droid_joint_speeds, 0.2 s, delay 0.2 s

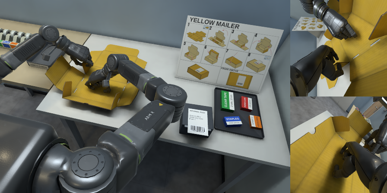R joints 76 24 -87 78 101 -53 -46, 503 -3 -1, 1 1 -100, 0 100 1, 28, tips 17 17 106, 16 76 108, 6 44 75, -10 40 66, -21 39 60. L joints 63 24 -47 68 78 -72 -67, 607 106 47, 27 0 -96, 0 100 0, 6, tips 18 -32 105, 18 -62 107, 6 -44 75, -10 -41 66, -21 -39 59. Torso joints 254. Base. Camera -53 -335 712, 63 12 -77, 22 -97 3

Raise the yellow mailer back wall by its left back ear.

[0.00, 0.00, 0.00, 0.00, 0.00, 0.00, 0.00, 0.68, 0.000, 0.000, 0.000, 0.000, 0.000, 0.000, 0.000, 0.000, 0.000, 0.000, 0.000, 0.000, 0.000, 0.000, 0.000, 0.02, -0.03, 0.00, -0.07, 0.00, 0.00, -0.04, 0.97, -0.001, -0.014, -0.005, 0.002, 0.015, -0.005, 0.000, 0.000, -0.005, 0.000, 0.002, -0.008, 0.001, -0.004, -0.005, 0.000, 0.000, 0.000, 0.00]
